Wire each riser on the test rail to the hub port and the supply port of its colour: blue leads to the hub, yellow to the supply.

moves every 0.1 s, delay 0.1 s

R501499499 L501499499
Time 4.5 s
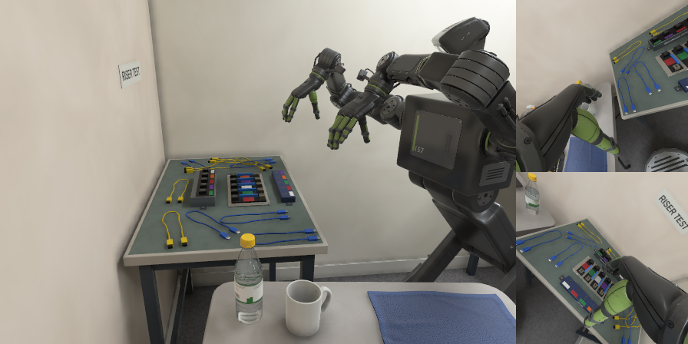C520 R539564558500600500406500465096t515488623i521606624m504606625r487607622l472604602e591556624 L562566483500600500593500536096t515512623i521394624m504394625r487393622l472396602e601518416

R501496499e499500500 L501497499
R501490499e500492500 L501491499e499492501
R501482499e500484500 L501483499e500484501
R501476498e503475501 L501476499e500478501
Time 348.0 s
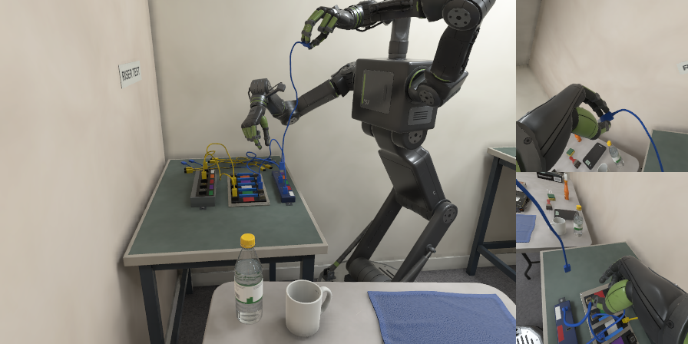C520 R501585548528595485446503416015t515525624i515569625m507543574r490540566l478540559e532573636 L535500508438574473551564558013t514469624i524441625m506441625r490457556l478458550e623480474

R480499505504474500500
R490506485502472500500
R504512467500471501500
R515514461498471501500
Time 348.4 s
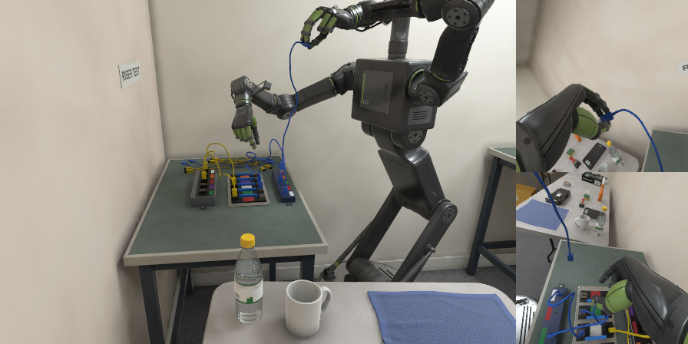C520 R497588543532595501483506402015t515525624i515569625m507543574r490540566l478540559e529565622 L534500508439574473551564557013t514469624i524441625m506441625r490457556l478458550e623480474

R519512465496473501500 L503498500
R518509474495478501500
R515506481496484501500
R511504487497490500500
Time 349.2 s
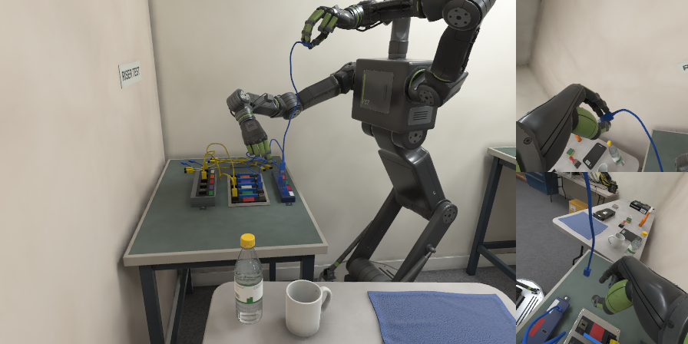C520 R506593528530595506521500402015t515525624i515569625m507543574r490540566l478540559e531562604 L535500508438574473551564558013t514469624i524441625m506441625r490457556l478458550e623480474

R501499501
hold
hold
hold
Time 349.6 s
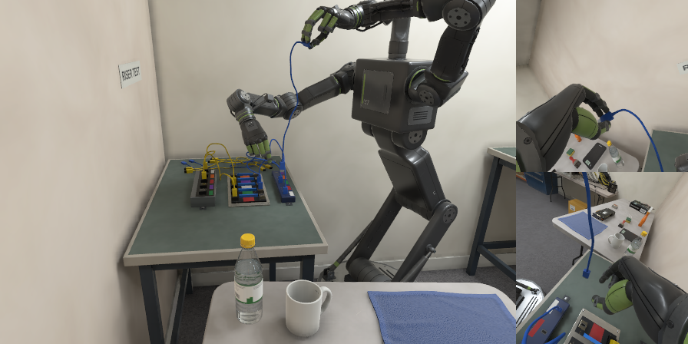C520 R506593528530595506521500402015t515525624i515569625m507543574r490540566l478540559e532562604 L535500508438574473551564558013t514469624i524441625m506441625r490457556l478458550e623480474

hold
hold
hold
hold
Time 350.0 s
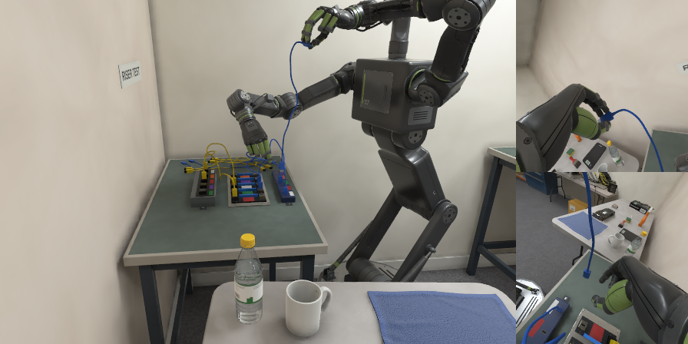C520 R506593528530595506521500402015t515525624i515569625m507543574r490540566l478540559e532562604 L535500508438574473551564558013t514469624i524441625m506441625r490457556l478458550e623480474

hold
hold
hold
R508500491500499501500
R515502482501498501500 Lt503487496m499508496
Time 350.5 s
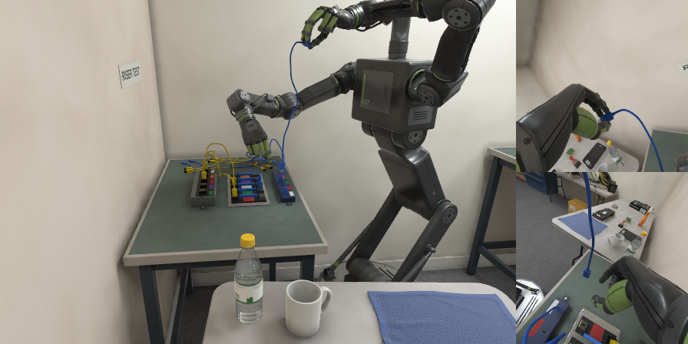C520 R507593527529595506521500402015t515525624i515569625m507543574r490540566l478540559e532562603 L535499508438574473551564558013t514469624i524441625m506441625r490457556l478458550e623480474

R522503485501497501500
R523503494501498501500
R519503502501499501500
R514501505 Lt501486496m500506497
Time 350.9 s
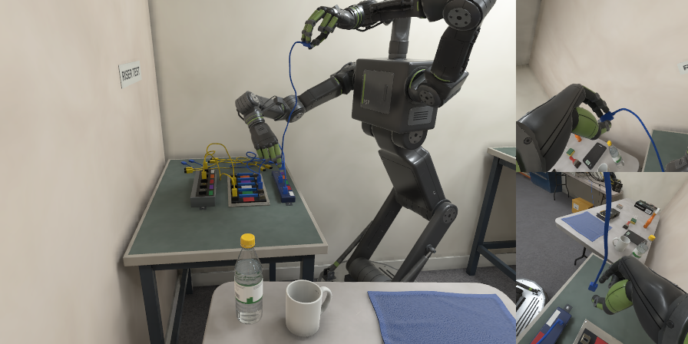C520 R516595522528596509524502403015t515525624i515569625m507543574r490540566l478540559e534565602 L535500508438574473551564558012t516469624i524441625m506442625r490457556l478458550e623480474

R508500504
hold
hold
Rt500504500i500496500
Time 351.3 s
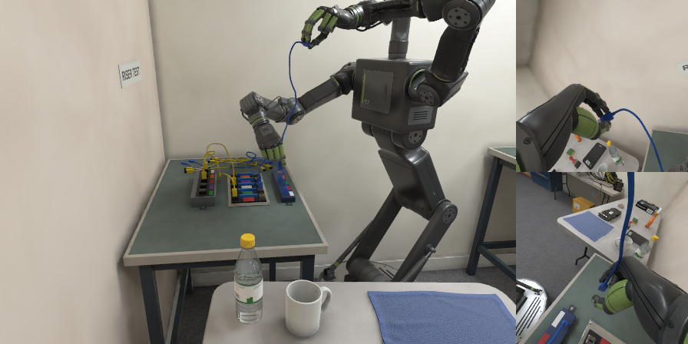C520 R518596523528596509524502403015t515525624i515569625m507543574r490540566l478540559e534567603 L535499508438574473551564558012t515469624i524441625m506442625r490457556l478458550e623480474

hold
Rt500504500i500495500
Rt500504500i500495500
Ri500495500
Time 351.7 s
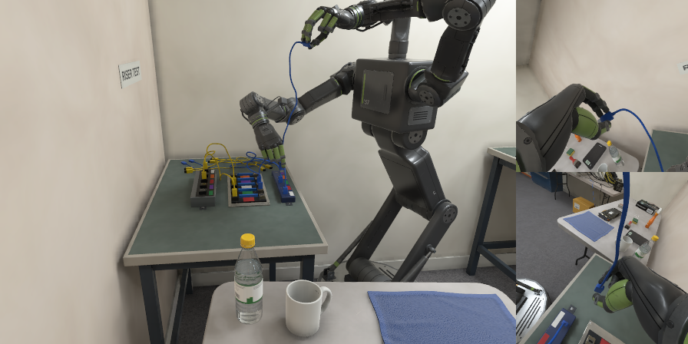C520 R518595523528596509525502403008t515530624i515563625m507543574r490540566l478540559e534567603 L535500508438574473551564558012t515469624i524441625m506442625r490457556l478458550e623480474

Rt499503500i500495500
Rt500504500i501495500
Rt500504500i501495500
Rt500504500i501495500
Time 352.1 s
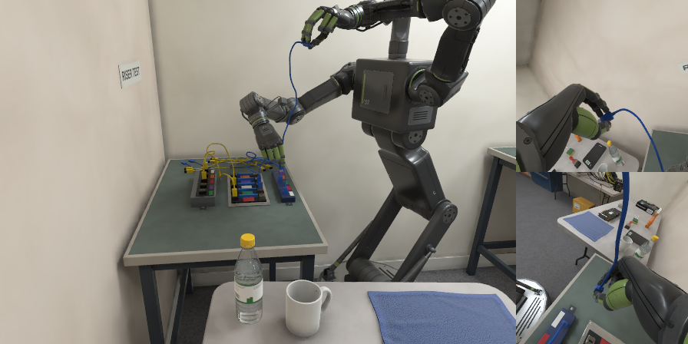C520 R518595523528596509525502403001t515535624i516557626m507543575r490540566l478540559e534567603 L535500508438574473551564558012t515469624i524441625m506442625r490457556l478458550e623480474

Rt500501500i500497500
Rt500504499i500495498m500500499r500500499
Rt501509497i501492496m500500497r500500497l501500498
Rt501512496i502490496
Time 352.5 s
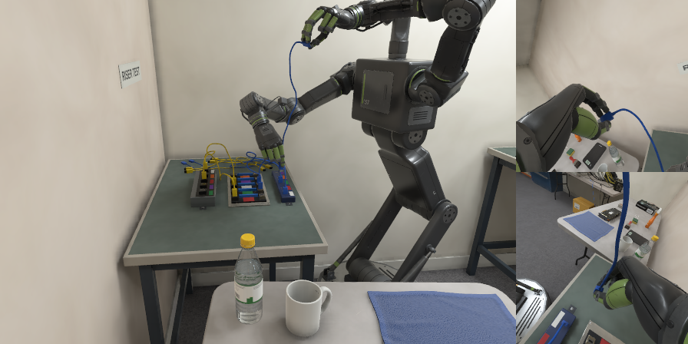C520 R518595523528596509525502403000t515535624i516555625m507543573r490540565l479540559e534567603 L535500508438574473551564558012t515469624i524441625m506442625r490457556l478458550e623480474

Rm500500497r500500497l501500497
Ri502489496m500500497r500500497
Rm500500497r500500497l500500498
Rm500500497r500500497l500500498 Lt500487496m500506498
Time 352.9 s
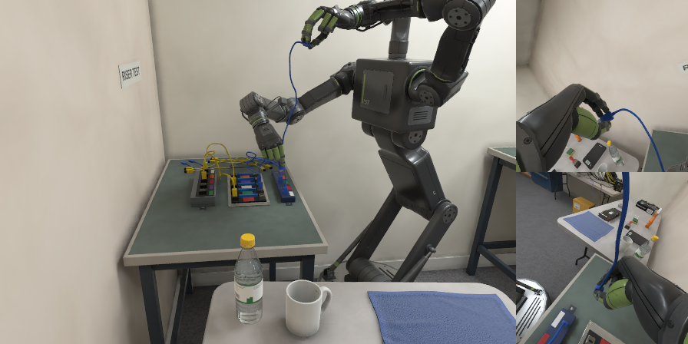C520 R518595523528596509525502403000t515536624i516555625m507543569r490540561l479540555e534567603 L535500508438574473551564558012t515469624i524441625m506442625r490457556l478458550e623480474

hold
Rm500500497r500501497l500501498
hold
Rm500500497r500501498l500501498
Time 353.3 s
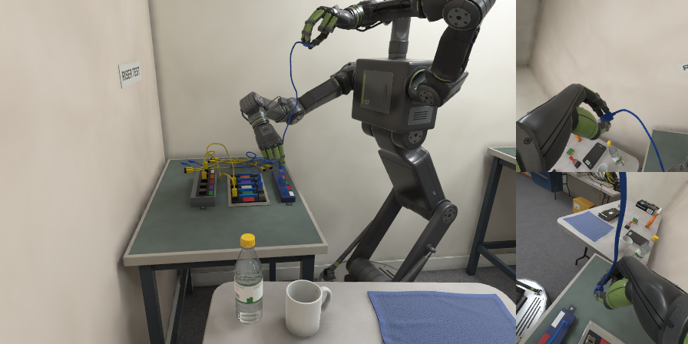C520 R518595523528596509525502403000t515536624i516555625m507544566r490541558l478541553e534567603 L535500508438574473551564558013t514469624i524441625m506441625r490457556l478458550e623480474

hold
Rm500501498r500501498l500501498 B500500501
B502505509
B506514525
Rt502510497m500501499r499501500 B509523543
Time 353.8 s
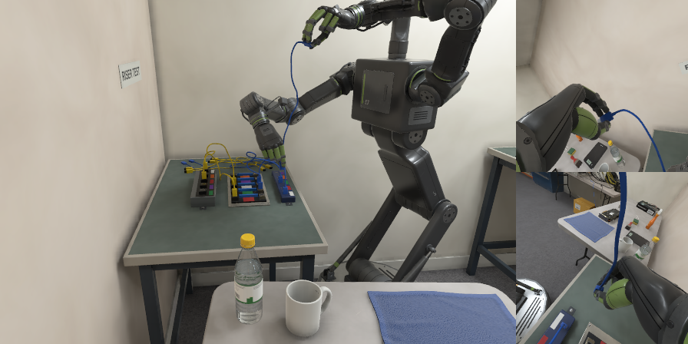C520 R519595518528596509527501404000t515536624i517555625m507545564r490542556l478542551e533567598 L537499504439574471550564559013t514469624i524441625m506441625r490457556l478458550e627480471

B511530556
B512533560
B512531556
B510524544
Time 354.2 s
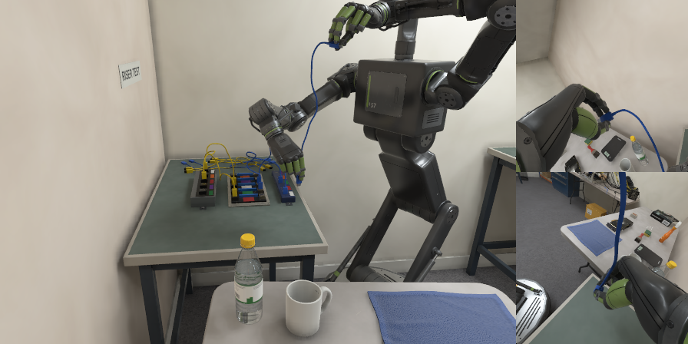C520 R533596484525596515543503410000t515536624i517555625m507546563r490543556l478542551e533567567 L553500472445574462539563567013t514469624i524441625m506441625r490457556l478458550e646481458

B506515528
hold
hold
Lt502487496
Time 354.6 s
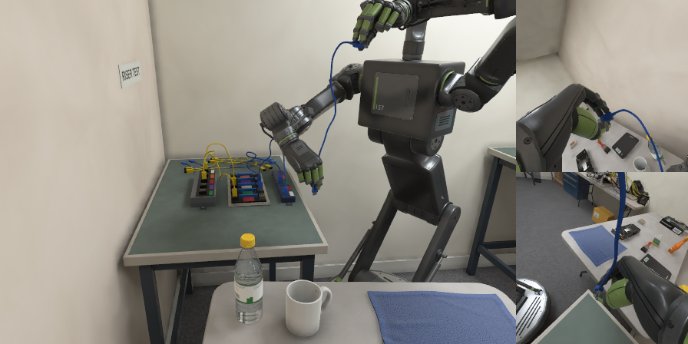C520 R538595476525596516548502412000t515536624i517555625m507546563r490543556l478542551e534567559 L559499466447574459536564568013t514469624i524441625m506441625r490457556l478458550e652480455

hold
hold
hold
hold
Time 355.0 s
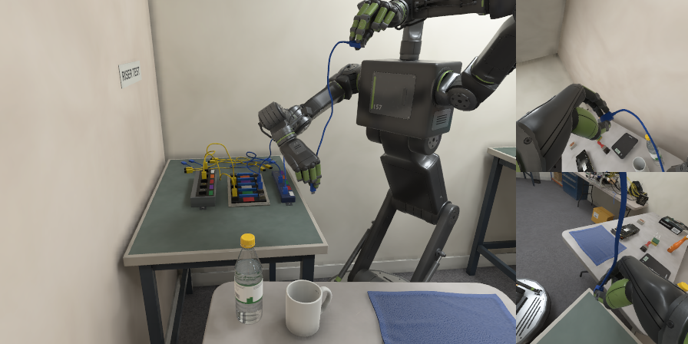C520 R538596476525596516548502412000t515536624i517555625m507546563r490543556l478542551e534567558 L558500466447574459536564569012t514468624i524441625m506441625r490457556l478458550e652480455

hold
hold
hold
hold
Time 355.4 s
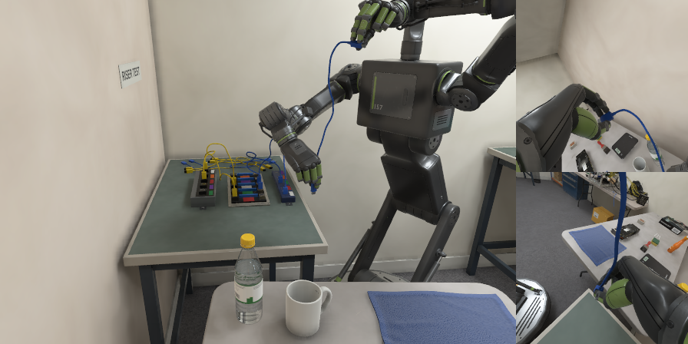C520 R538595476525596516548502412000t515536624i517555625m507546563r490543556l478542551e534567558 L558499466447574459536564568012t514468624i524441625m506441625r490457556l478458550e652480455

L501499500
hold
hold
hold
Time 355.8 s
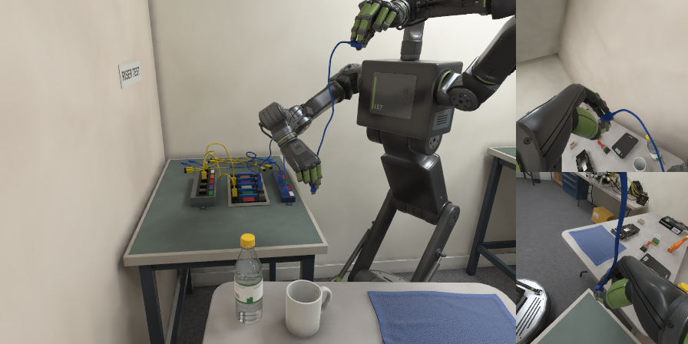C520 R538595476525596516548502412000t515536624i517555625m507546563r490543556l478542551e534567558 L558500466447574459536564569012t514468624i524441625m506441625r490457556l478458550e653481455

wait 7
R500489511500502500500 L496505511502504498500
R499480523500504500500 L491514520504508496500
R497480538500505499500 L486525527506511495500
R496487549500506499500 L485534530508513495500
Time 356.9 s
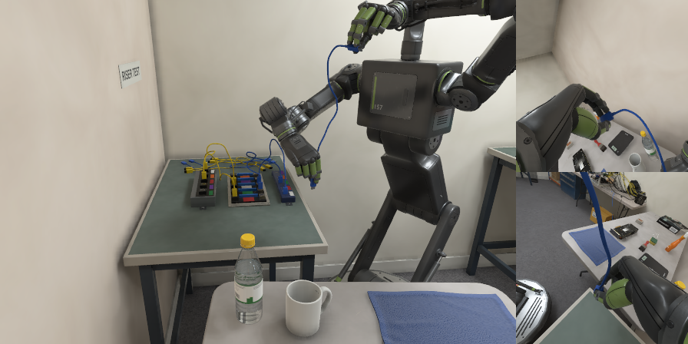C520 R538590482525596515544502410000t515536624i517555625m507546563r490543556l478542551e530570566 L556504471447578466543559568012t514468624i524441625m506441625r490457556l478458550e649481454

R496493555500507499500 L485540530509514495500
R497497556500507499500 L485542528509514495500t503487497m499508497
R498501556501506498500 L486542527509514495500e481514493
R498505555501506498500 L486542527510513495500
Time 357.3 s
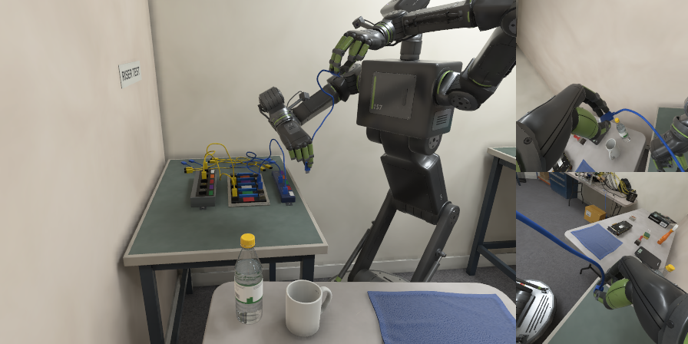C520 R536588505528595511535501406000t515536624i517555625m507546563r490543556l478542551e527578589 L549522484448585487561547564013t515469624i524441625m506442625r490457556l478458550e641487451

R497508555500507499500 L487542526511513495500
R497510554500507499500 L487543526511513495500
R497512553501507498500 L487543525511513496500
R498515552501506498500 L486543524511513496500
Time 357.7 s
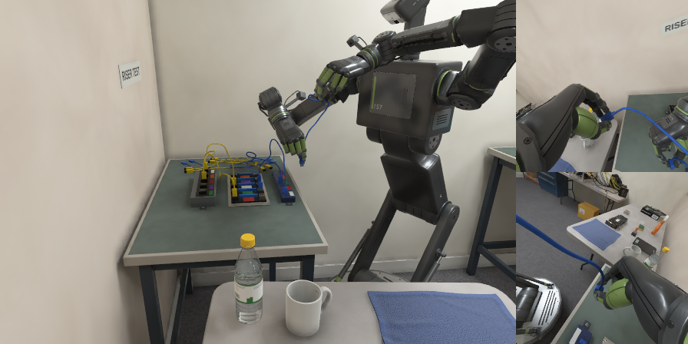C520 R535592528531595508525500403000t515536624i517555625m507546563r490543556l478542551e530582614 L543541496455589510576532557012t516469625i524441625m506442625r490457556l478458550e632497447

R498519550501506499500 L486544524512512497500t500486496m500506497e479530493
R498523547500507499500 L487544524513512497500
R498529543500507499500 L488544523513512497500
R498534536500506499500 L487544522513511497500
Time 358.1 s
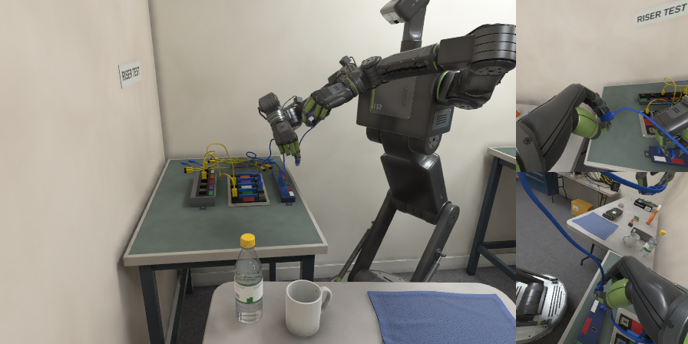C520 R533601549533594504515499401000t515536624i517555625m507546563r490543556l478542551e540580638 L537561507464587534587518546012t515469625i524441625m506442625r490457556l478458550e623511444

R499534524501504499500 L487545522513511498500
R498530512501502500500 L488546521513511498500
R490518503 L489542517513509498500e487538502
R481508499 L491537514512508499500e489531504
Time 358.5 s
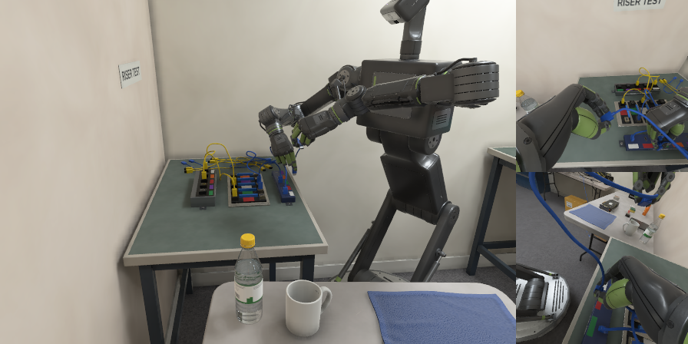C520 R532615558534594503510500400000t515536624i517555625m507546563r490543556l478542551e545581645 L531580518475580555594506534012t515469625i524441625m506442625r490457556l478458550e616529444

R476502497500500500500 L494529510509506499500e492526503
R478501497 L497520506506504499500e496518502
R484501498 L500510502e499509502
R492502499
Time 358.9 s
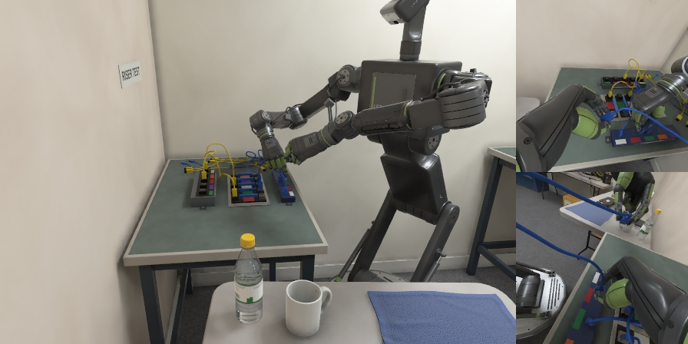C520 R522617557535594503510500400000t515536624i517555625m507546563r490543556l478542551e542582640 L529592522481573566596501526012t515469625i524441625m506442625r490457556l478458550e614537446

R497501499
R501503500
hold
hold
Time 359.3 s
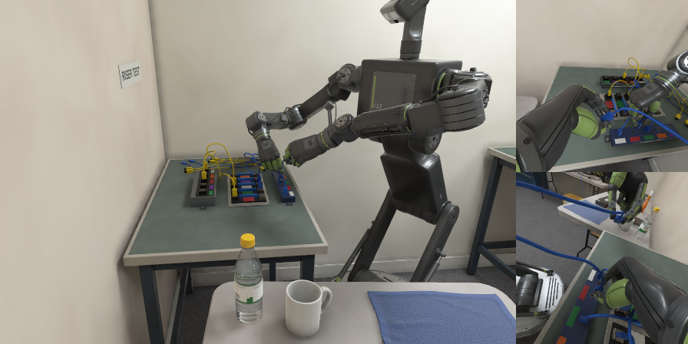C520 R520618557534594503510500401000t515536624i517555625m507545563r490543556l478542551e542582640 L529592522481573566596501527012t515469625i524441625m506442625r490457556l478458550e614537445

hold
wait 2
R502498499
R502498498
R502499498
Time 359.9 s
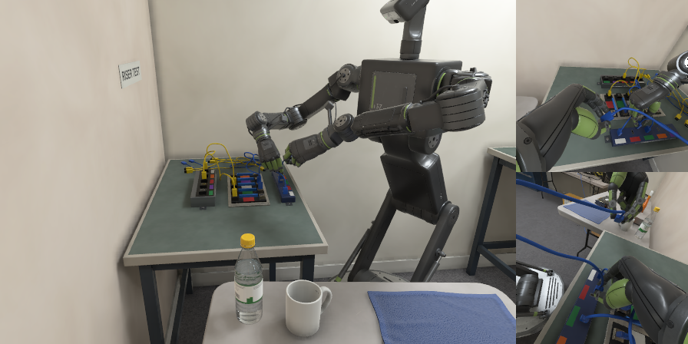C520 R520618557534594503510500400000t515536624i517555625m507545563r490543556l478542551e542582639 L529592522481573566596501527012t515469625i524441625m506442625r490457556l478458550e614537445

hold
hold
R502504500500501500500
R504509499
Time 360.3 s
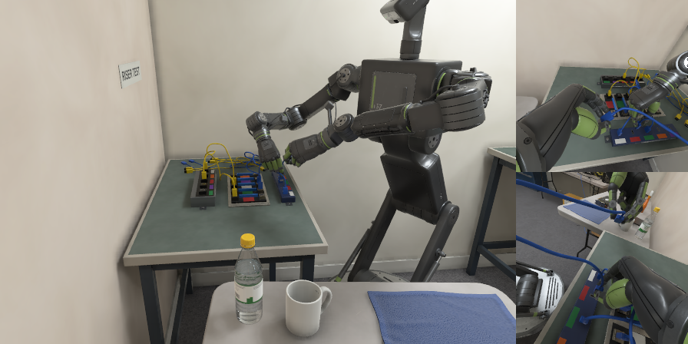C520 R521619556534594503509500400000t515536624i517555625m507545563r490543556l478542551e542582639 L529592522481573566596501527012t515469625i524441625m506442625r490457556l478458550e614537445

R504511499
R504510499500501501500
R503508499
R502505499 L502499499
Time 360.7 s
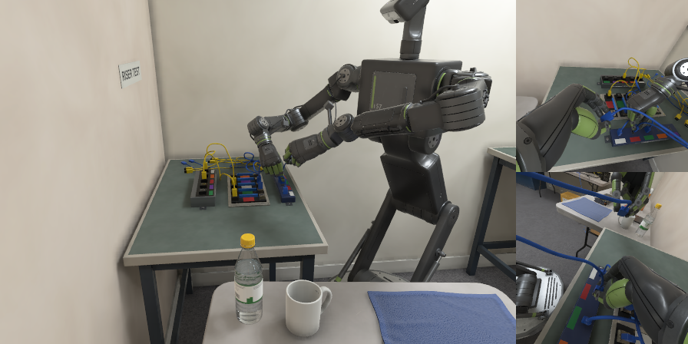C520 R522623556534594503508500400000t515536624i517555625m507545562r490543556l478542551e544584640 L529592522481573566596501527012t515469625i524441625m506442625r490457556l478458550e614537445

R501502499
hold
hold
R502500500500501500500
R502501501500502500500
